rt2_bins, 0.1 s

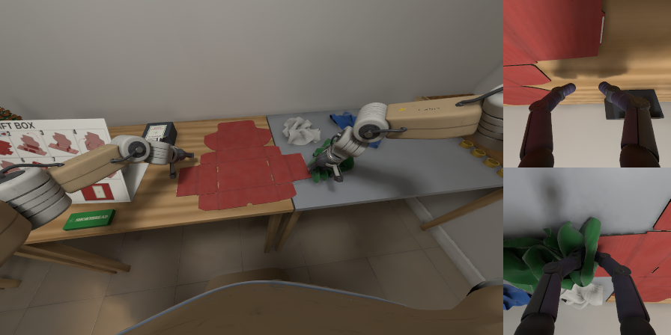R 486 -324 839, 34 0 -94, 0 100 0, 0, tips 0 -7 148, 0 9 148. L 632 229 830, 64 1 -77, -1 100 0, 36, tips 0 26 146, 0 -26 146. Base. Head -7 51. Camera 98 -10 1373, 63 -8 -78, -12 -99 0

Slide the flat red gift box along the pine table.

0 128 128 128 128 128 128 255 128 128 128 128 128 128 128 128 128 128 128 128 182 128 128 128 128 128 128 128 128 128 128 128
